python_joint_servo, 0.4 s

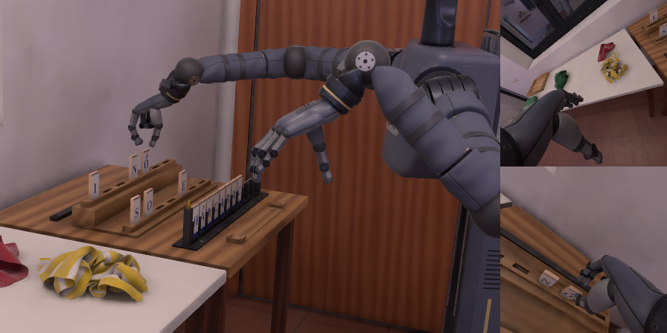R joints 85 48 -89 76 -125 62 -121, 693 -358 149, 2 0 -100, 93 -37 2, 22, tips 15 28 124, 24 65 125, 6 65 125, -10 40 66, -21 39 59. L joints -13 69 50 127 78 -97 20, 381 438 293, 0 0 -100, -100 0 0, 96, tips 15 12 123, 21 -106 124, 4 -106 125, -13 -107 122, -28 -104 102. Torso joints 648. Base. Camera 515 1777 654, -5 -97 -25, -100 3 6
right.servo_j([1.475, 0.845, -1.561, 1.326, -2.174, 1.088, -2.119])
right.gripper.move(0.022)
right.move_thumb(0.015, 0.028, 0.124)
right.move_index(0.024, 0.065, 0.125)
right.move_middle(0.006, 0.065, 0.125)
right.move_ring(-0.010, 0.040, 0.066)
right.move_little(-0.021, 0.039, 0.059)
left.servo_j([-0.226, 1.200, 0.880, 2.213, 1.367, -1.690, 0.343])
left.gripper.move(0.096)
left.move_thumb(0.015, 0.012, 0.123)
left.move_index(0.021, -0.106, 0.124)
left.move_middle(0.004, -0.106, 0.125)
left.move_ring(-0.013, -0.107, 0.122)
left.move_little(-0.028, -0.104, 0.102)
torso.move(0.648)
base.move(0.000, 0.000, 0.000)

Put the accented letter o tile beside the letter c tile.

right.servo_j([1.469, 0.847, -1.564, 1.331, -2.184, 1.081, -2.108])
right.move_thumb(0.014, 0.029, 0.124)
